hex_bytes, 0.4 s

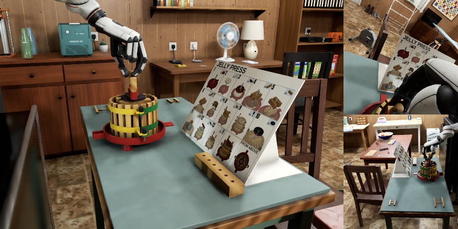R -146 170 1004, 9 100 2, 99 -8 -8, 9, tips 21 51 176, 35 82 178, 8 81 177, -15 62 79, -31 60 72. Base. Camera 414, 0 31 95, 100 0 0

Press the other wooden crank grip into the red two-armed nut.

7FC80382D800800800FFF800800800800800800800800800800800800800800800800800800
